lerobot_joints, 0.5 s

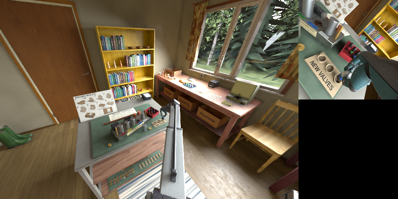R joints 53 90 231 32 -71 -63, 588 -542 91, 0 0 -100, 100 9 0, 18, tips 15 31 122, 24 63 123, 6 65 123, -8 31 75, -17 31 67. Torso joints 588. Base. Camera 24 113 798, 67 -54 -51, -63 -78 0
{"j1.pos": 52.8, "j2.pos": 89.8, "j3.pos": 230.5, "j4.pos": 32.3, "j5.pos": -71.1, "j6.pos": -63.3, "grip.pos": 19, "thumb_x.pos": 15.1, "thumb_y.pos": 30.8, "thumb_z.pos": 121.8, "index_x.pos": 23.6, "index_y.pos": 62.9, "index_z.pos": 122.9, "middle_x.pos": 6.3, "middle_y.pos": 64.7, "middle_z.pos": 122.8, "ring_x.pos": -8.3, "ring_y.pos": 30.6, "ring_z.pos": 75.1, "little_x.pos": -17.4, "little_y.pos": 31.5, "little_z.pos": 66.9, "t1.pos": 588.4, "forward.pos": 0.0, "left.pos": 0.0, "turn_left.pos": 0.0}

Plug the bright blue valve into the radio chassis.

{"j1.pos": 50.5, "j2.pos": 93.9, "j3.pos": 218.6, "j4.pos": 31.0, "j5.pos": -73.4, "j6.pos": -59.0, "grip.pos": 3, "thumb_x.pos": 16.1, "thumb_y.pos": 41.1, "thumb_z.pos": 118.4, "index_x.pos": 22.7, "index_y.pos": 56.3, "index_z.pos": 121.9, "middle_x.pos": 6.3, "middle_y.pos": 59.1, "middle_z.pos": 120.8, "ring_x.pos": -8.1, "ring_y.pos": 28.7, "ring_z.pos": 68.2, "little_x.pos": -15.7, "little_y.pos": 30.4, "little_z.pos": 59.3, "t1.pos": 588.4, "forward.pos": 0.1, "left.pos": 0.0, "turn_left.pos": 0.0}
